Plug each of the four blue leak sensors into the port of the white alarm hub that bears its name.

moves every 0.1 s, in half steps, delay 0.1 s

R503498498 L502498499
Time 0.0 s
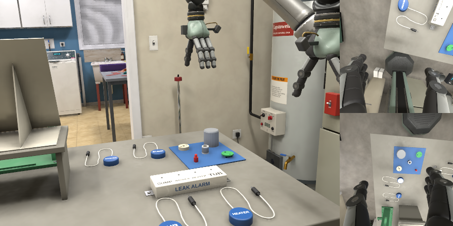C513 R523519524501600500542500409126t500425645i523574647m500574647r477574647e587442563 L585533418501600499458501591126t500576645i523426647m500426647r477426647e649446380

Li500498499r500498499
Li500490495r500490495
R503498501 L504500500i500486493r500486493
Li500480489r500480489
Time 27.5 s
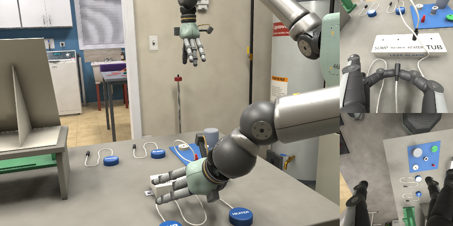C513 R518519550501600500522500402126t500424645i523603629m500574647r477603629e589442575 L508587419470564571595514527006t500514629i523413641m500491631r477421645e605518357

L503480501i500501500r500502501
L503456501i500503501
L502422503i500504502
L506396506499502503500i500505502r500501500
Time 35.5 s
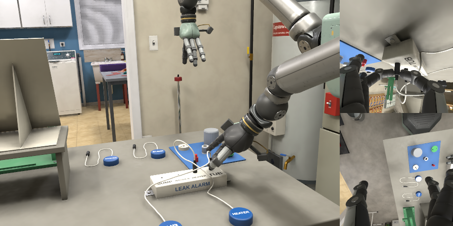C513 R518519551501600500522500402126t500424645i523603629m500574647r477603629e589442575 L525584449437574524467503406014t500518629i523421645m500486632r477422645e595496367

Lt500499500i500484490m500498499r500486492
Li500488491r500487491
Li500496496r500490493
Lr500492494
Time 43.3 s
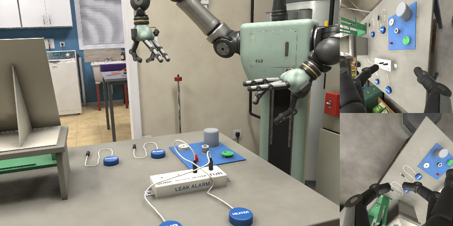C513 R468519560501600501582500443022t500479629i523602629m500519630r477602629e502441627 L566552475430571509572568515080t500550645i523397629m500452646r477397629e689495482

B501439500
B501435500
B502433500
B502430500
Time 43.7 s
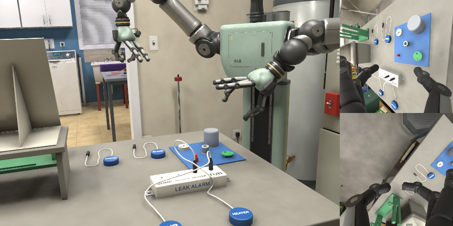C513 R445518575501600501582500443022t500479629i523602629m500519630r477602629e478441643 L543552490430571509572568515080t500550645i523397629m500452646r477397629e666495498

B501430500
B501430500
B501431500
B502431500
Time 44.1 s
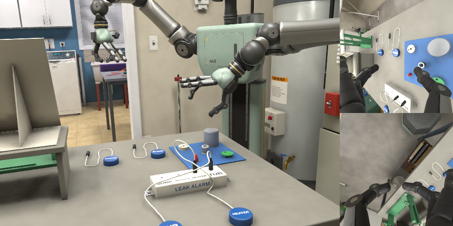C513 R419519592501600501582500443022t500479629i523602629m500519630r477602629e453441660 L518552507430571509572568515080t500550645i523397629m500452646r477397629e640495515

B502435500
B501440500
B501443500
B501450500
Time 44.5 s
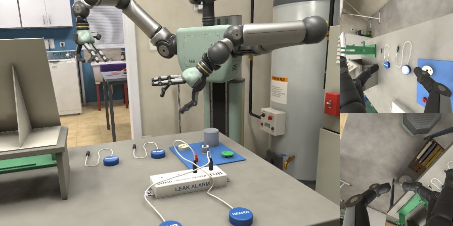C513 R396519607501600501582500443022t500479629i523602629m500519630r477602629e430441674 L494552522431571509572568515080t500550645i523397629m500452646r477397629e618495529

B501455500
B500462500
B500469500
B501478500
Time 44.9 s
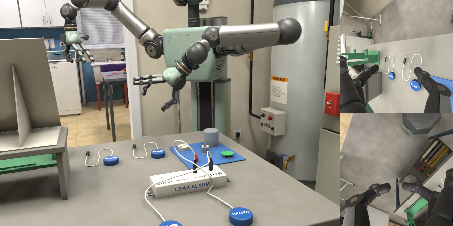C513 R380519618501600501582500443022t500479629i523602629m500519630r477602629e416441684 L478552533431571509572568515080t500550645i523397629m500452646r477397629e604495539

B501486500
B500494500
B500498502
B500497507
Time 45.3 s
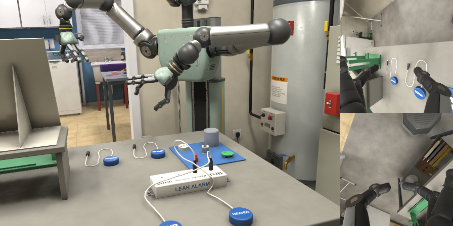C513 R376519620501600501582500443022t500479629i523602629m500519630r477602629e413441686 L474552535430571509572568515080t500550645i523397629m500452646r477397629e601495541

B500494514
B499490520
B499487525
B499484530
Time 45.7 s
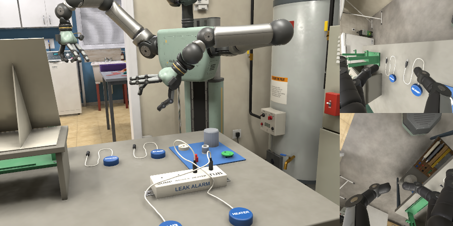C513 R377519615501600501585500447022t500479629i523602629m500519630r477602629e409441682 L479552535430571506571568519080t500550645i523397629m500452646r477397629e605495547

B500481536
B500479540
B500477546
B500475551
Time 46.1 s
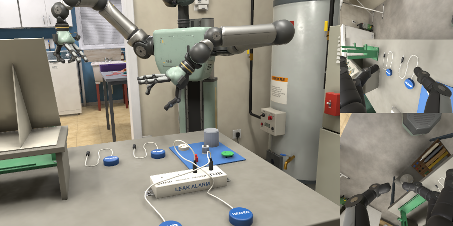C513 R377519603500600501590500456022t500479629i523602629m500519630r477602629e401441672 L487552534430571498568568527080t500550645i523397629m500452646r477397629e611495562

B500472556
B500470559
B500468564
B500466567
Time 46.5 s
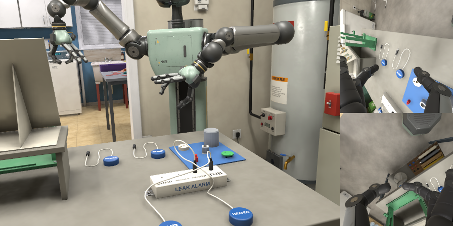C513 R380518584500600501596500473022t500479629i523602629m500519630r477602629e392441655 L501552536431571486563568538080t500550645i523397629m500452646r477397629e619495585

B500465570
B501463574
B501462576
B501460578
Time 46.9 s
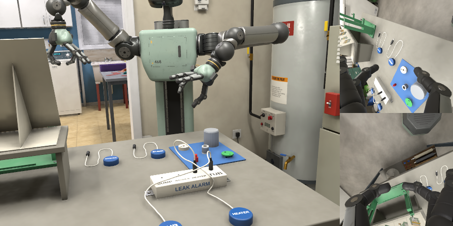C513 R389518561500600501600500494022t500479629i523602629m500519630r477602629e385441633 L517552540436571471553568551080t500550645i523397629m500452646r477397629e621495615

B501459581
B501458584
B501458584
B501457584
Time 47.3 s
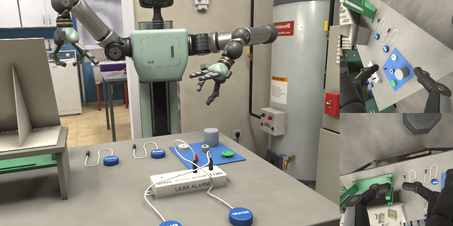C513 R405519538500600501598500519022t500479629i523602629m500519630r477602629e383441607 L534552550445571456539568562080t500550645i523397629m500452646r477397629e617495648

B501456587
B501457586
B501457585
B501457586
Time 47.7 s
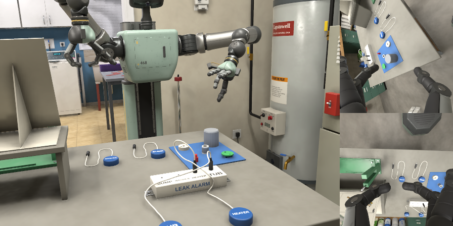C513 R426519520500600501590500544022t500479629i523602629m500519630r477602629e388441580 L548552564458571444522568570080t500550645i523397629m500452646r477397629e603495680

B501459582
B501458584
B501459582
B501461578
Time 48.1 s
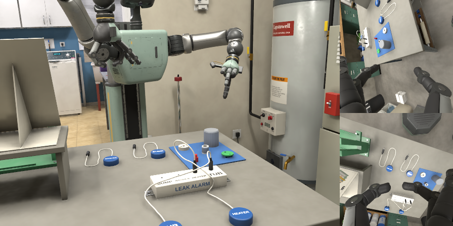C513 R452519507499600501576500565022t500479629i523602629m500519630r477602629e400441556 L559552581474571435503568573080t500550645i523397629m500452646r477397629e582495707

B501462574
B500463572
B500465569
B500467566
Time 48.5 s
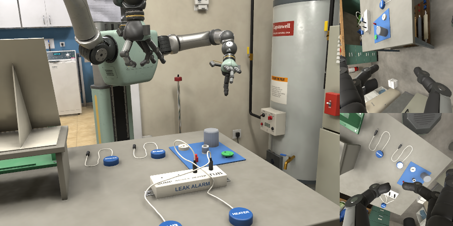C513 R476519502499600501560500580022t500479629i523602629m500519630r477602629e414441538 L564552598489571431487568572080t500550645i523397629m500452646r477397629e559495726

B500469562
B500471558
B500473554
B500476548
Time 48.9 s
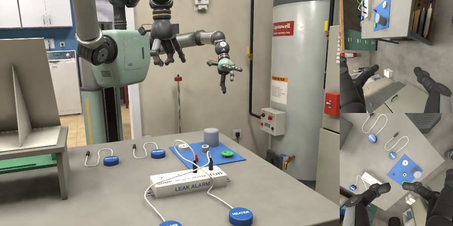C513 R497519502499600501544500590022t500479629i523602629m500519630r477602629e428441527 L566552612502571430474568568080t500550645i523397629m500452646r477397629e538495737

B500478544
B500481538
B500483534
B500486528
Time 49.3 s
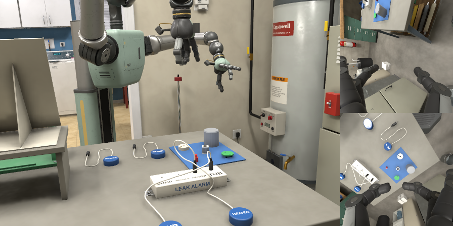C513 R511519504499600500532500595022t500479629i523602629m500519630r477602629e439441520 L565552622511571431465568564080t500550645i523397629m500452646r477397629e523495742

B499489522
B499491517
B500494511
B500497506
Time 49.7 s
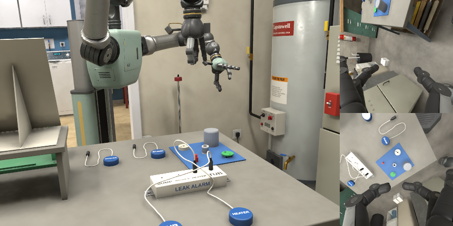C513 R518519506499600500526500597022t500479629i523602629m500519630r477602629e443441518 L564552627515571431461568562080t500550645i523397629m500452646r477397629e516495743

hold
hold
hold
hold
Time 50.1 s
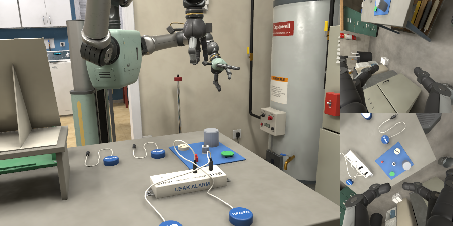C513 R519519506499600500525500597022t500479629i523602629m500519630r477602629e444441517 L564552628516571431461568562080t500550645i523397629m500452646r477397629e515495744

hold
R494514494503502501500
R490532487505506502500
R483558475509514504500
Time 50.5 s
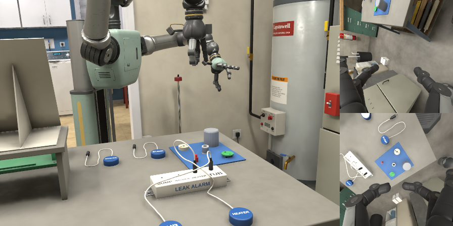C513 R518522505498600502527498596022t500479629i523602629m500519630r477602629e444443515 L564552628516571431461568562080t500550645i523397629m500452646r477397629e515495744

R471580466513520507500
R459590464517522509500
R446590466518522511500e489548456
R436588472519524510500e480542461
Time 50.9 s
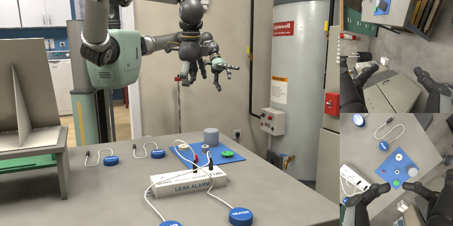C513 R510541498493599515542490590022t500479629i523602629m500519630r477602629e442453505 L564552627516571432461568562080t500550645i523397629m500452646r477397629e515495744

R428580479520526512500
R419574484521526513500e469542465
R412568487521526513500e462538469
R407558493520528514500
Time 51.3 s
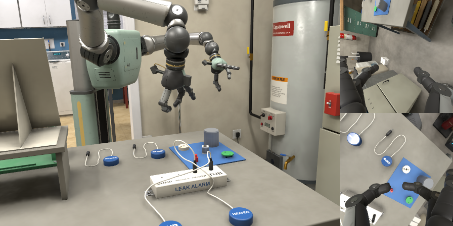C513 R493557494488594532560481578022t500479629i523602629m500519630r477602629e434462498 L564552627516571432461568562080t500550645i523397629m500452646r477397629e515495744

R399552500521528516500e449536474
R395542504522528515500e446526482
R393532510523530517500e444516490
R390524516523530517500e439518493
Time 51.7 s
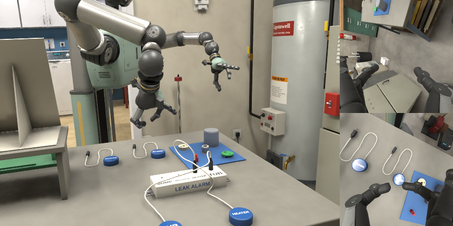C513 R471567496487586550578478559022t500479629i523602629m500519630r477602629e421468493 L564552627516571432461568562080t500550645i523397629m500452646r477397629e515495744

R388518522522528518500e437510499
R389520528522530518500e440504504
R395526530521530516500e446506505
R397540533521528516500e451516503
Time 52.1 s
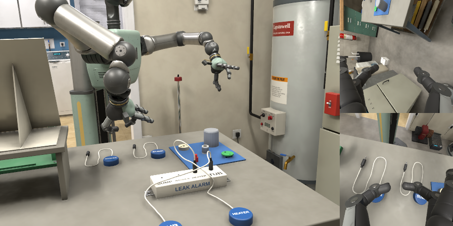C513 R451571501490576564590479539022t500479629i523602629m500519630r477602629e409470493 L564552627516571431461568562080t500550645i523397629m500452646r477397629e515495744

R405550535521528516500
R425552531517524513500
R445548524512518509500
R465536515506510506500
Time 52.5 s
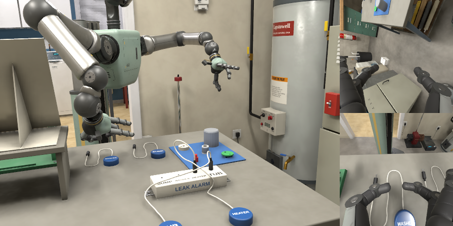C513 R433583508497565576597485517022t500479629i523602629m500519630r477602629e399476493 L564552627516571432461568562080t500550645i523397629m500452646r477397629e515495744

R480524509502506503500
R491510505
R495500503500500500500
hold
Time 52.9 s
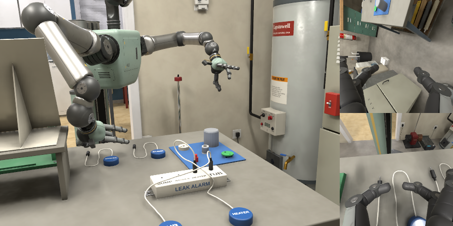C513 R430586509498564577598486514022t500479629i523602629m500519630r477602629e398478493 L564552627516571432461568562080t500550645i523397629m500452646r477397629e515495744

hold
hold
R495498503500490500500
R489500504498480501500
R478502506498472501500
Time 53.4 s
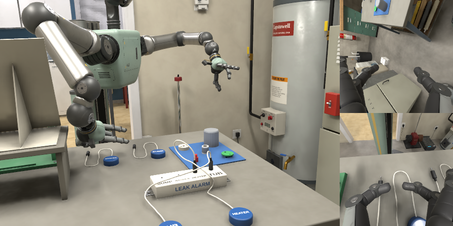C513 R429586509494564577597486519022t500479629i523602629m500519630r477602629e401478492 L564552627516571432461568562080t500550645i523397629m500452646r477397629e515495744

R469502506498466501500
R466506505500464500500
R468512504500468500500
R477520504500478500500
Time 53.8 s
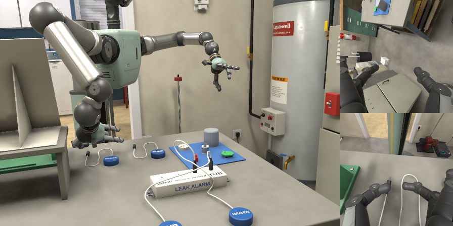C513 R422587510476564573590486542022t500479629i523602629m500519630r477602629e407479490 L564552627516571432461568562080t500550645i523397629m500452646r477397629e515495744

R486522503500488500500
R492524502
R497524502500498500500
R499520503
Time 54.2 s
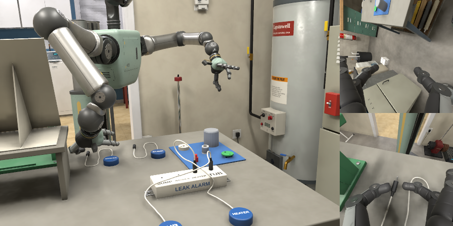C513 R420593510470564571586486549022t500479629i523602629m500519630r477602629e408484489 L564552627516571432461568562080t500550645i523397629m500452646r477397629e515495744

R499512503
R502504503
R506500506
R508498507
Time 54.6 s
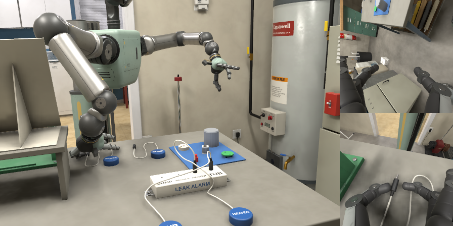C513 R420595510470564571586486549022t500479629i523602629m500519630r477602629e408486488 L564552627516571432461568562080t500550645i523397629m500452646r477397629e515495744

R509498508
R509498508
R508498507
R505498504
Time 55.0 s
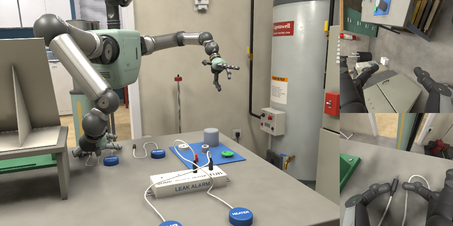C513 R422595511470564571586486549022t500479629i523602629m500519630r477602629e408487488 L564552627516571432461568562080t500550645i523397629m500452646r477397629e515495744

R502498503
R497498502
R493494499
R492488498
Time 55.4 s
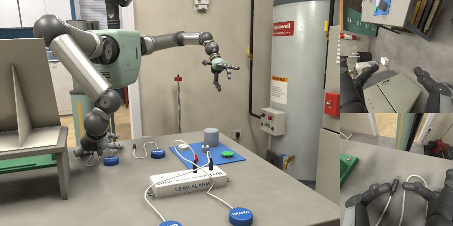C513 R423595512470564571586486549022t500479629i523602629m500519630r477602629e408487488 L564552627516571432461568562080t500550645i523397629m500452646r477397629e515495744

R493486499
R496490500
hold
hold
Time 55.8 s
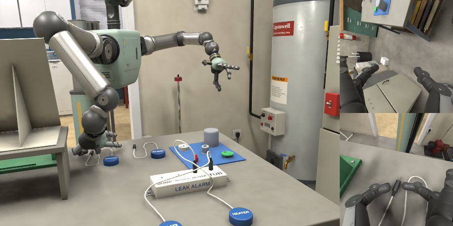C513 R422593511470564571586486549022t500479629i523602629m500519630r477602629e408485489 L564552627516571432461568562080t500550645i523397629m500452646r477397629e515495744

hold
R499498503500506500500
R501500502500512500500
R500502500500518500500
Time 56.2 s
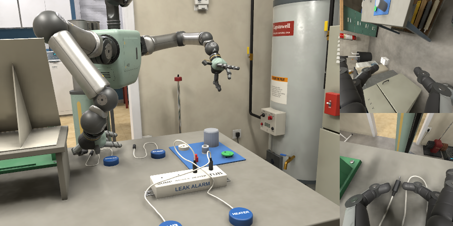C513 R422593511473564572588486546022t500479629i523602629m500519630r477602629e407484489 L564552627516571432461568562080t500550645i523397629m500452646r477397629e515495744

R498504501500524500500
R498508501500520500500
R499510503500514500500
R499510503500508500500
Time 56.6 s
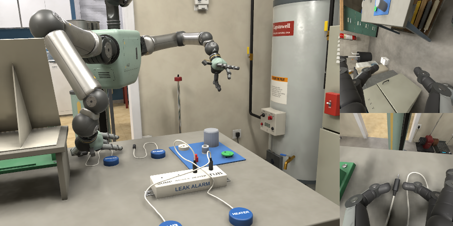C513 R422595511483563575594486533022t500479629i523602629m500519630r477602629e404484490 L564552627516571432461568562080t500550645i523397629m500452646r477397629e515495744

R499506503
R499504503
hold
Rt500499501
hold
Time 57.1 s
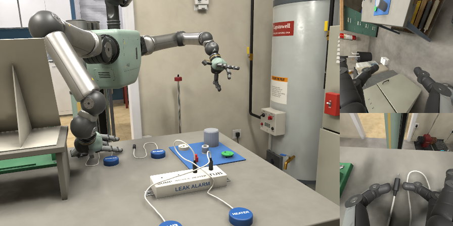C513 R422596511484564575594487531022t500480628i523602629m500519630r477602629e404484489 L564552628516571432461568562080t500550645i523397629m500452646r477397629e515495743

Rt500499502
hold
Rt500501501m500499500
Rt500504501m500495500
hold
Rt500504501m500495500
Rt500503501m500495500
Rm500495500
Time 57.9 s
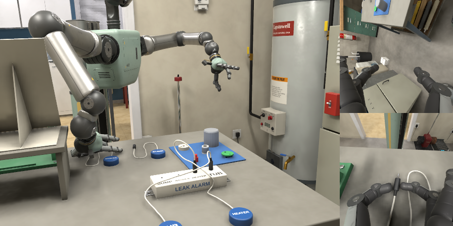C513 R422596511484564575594487531013t500483628i523602629m500514630r477602629e404484490 L564552627516571432461568562080t500550645i523397629m500452646r477397629e515495743

Rt500503500m500495500
Rt500503500m500500501
Rt500503498i500499501m500493496r500499501
Rt500512492i500495504m500478484r500495504
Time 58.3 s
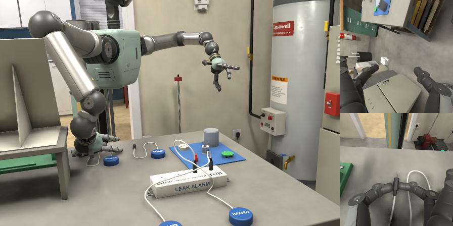C513 R422596511484564575594487531009t500485628i523602629m500511631r477602629e404484489 L564552627516571432461568562080t500550645i523397629m500452646r477397629e515495743

Rt500520485i500494505m500468470r500494505
Rt500522484i500494505m500467467r500494505
Rt500523483i500494505m500465466r500494505
R498496501i500493505r500494505
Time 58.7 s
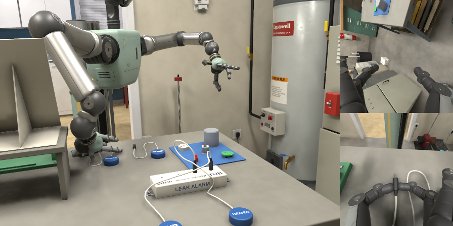C513 R422596511484564576594486531006t500486628i523596634m500510630r477600631e404484490 L564552627516571432461568562080t500550645i523397629m500452646r477397629e515495744

R499490503i500493505r500494505
R498486504i500493504m500465464r500494505
R498482504i500493504r500493505
R498478501t500521484i500493504m500468469r500493505
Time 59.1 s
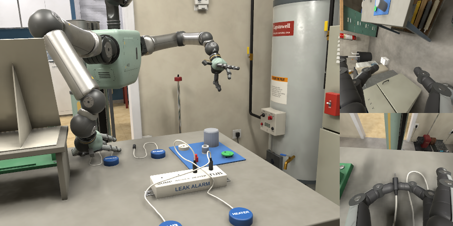C513 R422594511484563576594486531006t500486628i523588640m500510631r477594636e404482490 L564552627516571432461568562080t500550645i523397629m500452646r477397629e515495744

R498474501t500518487i500493504m500471474r500493504
R499476503t500515490i500493504m500475479r500493504
R499480503t500511493i500493503m500479485r500493504
R498486501i500496502m500480485r500493504
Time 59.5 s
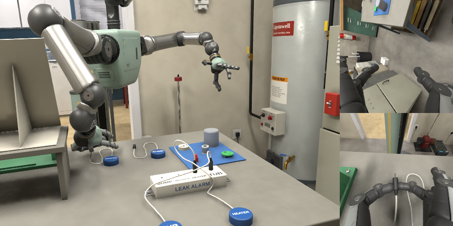C513 R422589511484564576594486531006t500486629i523580645m500510631r477585642e403478491 L564552627516571432461568562080t500550645i523397629m500452646r477397629e515495744

R498490501
Ri500499500r500498501
R499496503
hold
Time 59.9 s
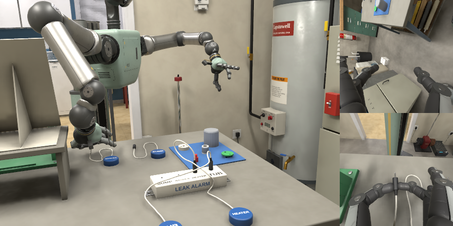C513 R422588511484563576594486531006t500486629i523576646m500510631r477580645e403477492 L564552627516571432461568562080t500550645i523397629m500452646r477397629e515495744

hold
hold
hold
Ri500501499
R499500503
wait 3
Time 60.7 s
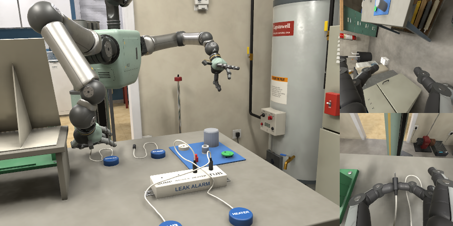C513 R423588511484563576594486531006t500486629i523577645m500510631r477580645e403477492 L564552627516571432461568562080t500550645i523397629m500452646r477397629e515495744

R503482498
R511466491498498497500
R529458474499494482500
R546456460499488466500
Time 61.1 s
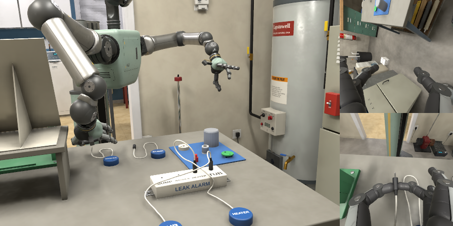C513 R426582508486565575592481533006t500486629i523577645m500510631r477580645e404473493 L564552627516571432461568562080t500550645i523397629m500452646r477397629e515495744

R556462448497482454500
R559470446494480448500t500512493m500478483
R561476445492478449500t500515491i500501500m500475479
R563480444489476449500t500512493i500499501m500479483r500499500
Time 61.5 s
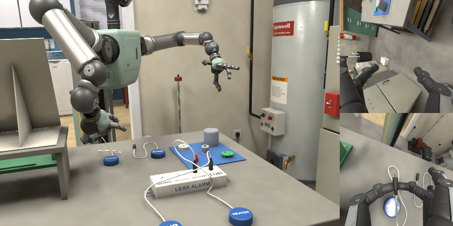C513 R439576496500570571574452547006t500486629i523577645m500510631r477580645e405470494 L564552627516571432461568562080t500550645i523397629m500452646r477397629e515495744

R563484444488478450500t500511493i500499501m500480484
R561486445486478451500i500499501
R562486442483476450500r500498500
R562488442481476451500t500511494i500501500
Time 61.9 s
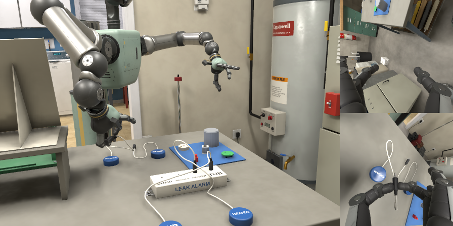C513 R453573483515574565543435563006t500486629i523577646m500510631r477578645e406471494 L564552627516571432461568562080t500550645i523397629m500452646r477397629e515495744

R564490443480476452500
R563492444478476453500t500512493m500478483
R561494445474476455500t500516489m500476480
R561494445473476456500t500519486m500474478r500501500
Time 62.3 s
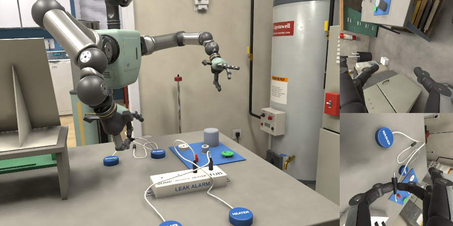C513 R468572470530576557506438578005t500485630i523578645m500508630r477577645e407475492 L564552627516571432461568562080t500550645i523397629m500452646r477397629e515495744

R563494444471474457500t500521483m500472475
R563496444469474458500t500523481m500470472
R564498443467476459500t500525478m500468468
R563500444466476460500
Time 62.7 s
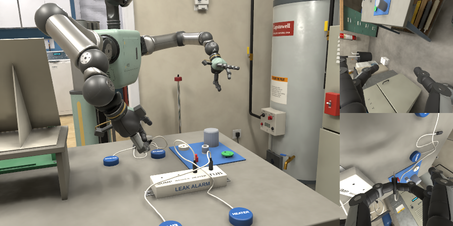C513 R482572457544576548473460588005t500485631i523578645m500507629r477578645e410480490 L564552627516571432461568562080t500550645i523397629m500452646r477397629e515495744

R560502448465476462500t500526477m500468469
R558504449464478465500
R549506456470484471500
R540508466476488477500
